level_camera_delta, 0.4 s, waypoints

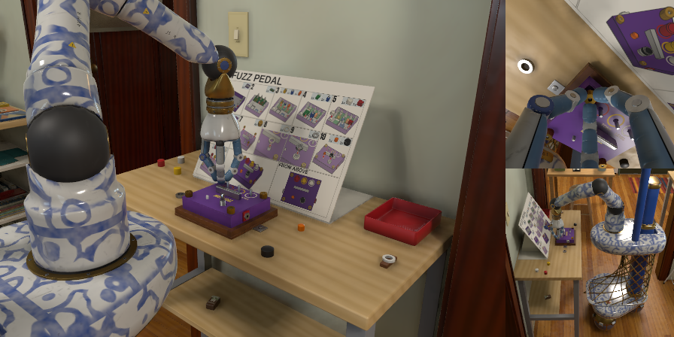R -70 371 985, 0 100 0, 88 0 -48, 10, tips 0 -13 147, 12 6 147, -11 6 146. Base. Camera 432, 0 34 94, 100 0 0

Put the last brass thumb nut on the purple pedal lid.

R500499500500607500490t500507497i491495495m508496496 B500500500
